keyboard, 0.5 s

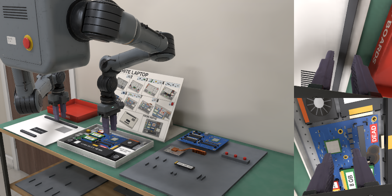R -174 600 1473, 0 100 0, -62 0 -79, 34. L -454 628 1730, 0 100 0, 64 0 77, 31. Base. Camera 671, -1 30 95, 100 2 0

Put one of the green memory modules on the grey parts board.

R> a45 f16 w37
